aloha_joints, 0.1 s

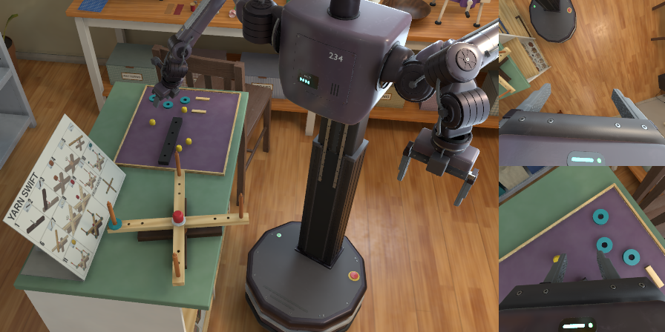R joints 89 132 -138 99 -25 -28 -39, 56 -667 907, -1 -45 -89, -100 3 0, 53. L joints 15 140 3 124 -74 51 126, 330 359 1329, 0 0 -100, 0 100 0, 110. Torso joints 890. Base. Camera 1098 418 2084, -58 -38 -72, -56 83 1
[0.258, 2.441, 0.059, 2.165, -1.292, 0.891, 2.204, 1.00, 1.557, 2.302, -2.407, 1.730, -0.436, -0.489, -0.683, 0.48, 0.890, 0.000, 0.000, 0.000]

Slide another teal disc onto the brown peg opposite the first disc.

[0.257, 2.440, 0.059, 2.166, -1.291, 0.890, 2.205, 1.00, 1.608, 2.323, -2.439, 1.629, -0.460, -0.461, -0.630, 0.48, 0.891, 0.000, 0.000, 0.000]
